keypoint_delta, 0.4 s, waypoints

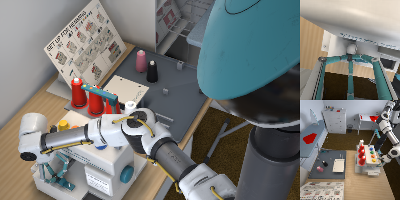R -338 1355 926, 6 99 9, 68 3 -73, 15, tips 0 -15 200, 13 7 199, -10 9 198. Base. Camera 2243, 0 72 69, 100 0 0

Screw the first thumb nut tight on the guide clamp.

R500505502539496510464503487t500500500i500500499m494498502 B500500500
